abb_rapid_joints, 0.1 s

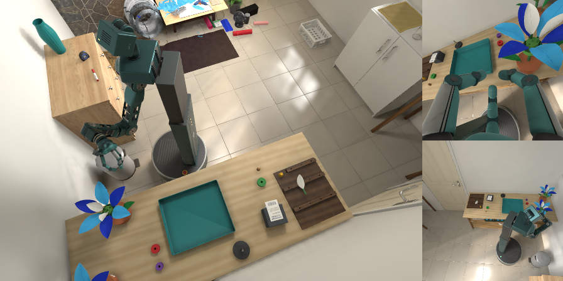R joints -52 25 123 93 -94 120, 136 429 346, -46 66 -60, 75 -7 -66, 27, tips 0 -22 152, 19 11 152, -19 11 152. Torso joints 683. Base. Camera -390 736 1478, 4 -40 -92, -100 -8 -1
MoveAbsJ [-52.0,25.2,123.0,92.8,-94.2,120.5], vmax, fine, tool0;
g_MoveTo 27.5;
Set_thumb [0.0,-22.1,152.4];
Set_index [18.8,10.9,152.3];
Set_middle [-19.3,11.1,152.4];
Set_torso [683.4];
Set_base [0.0,0.0,0.0];

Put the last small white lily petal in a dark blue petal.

MoveAbsJ [-52.7,25.1,123.7,92.1,-93.9,120.9], vmax, fine, tool0;
g_MoveTo 27.4;
Set_thumb [0.0,-22.2,152.4];
Set_index [18.8,11.1,152.3];
Set_middle [-19.3,11.2,152.7];
Set_base [-19.5,-0.4,2.4];
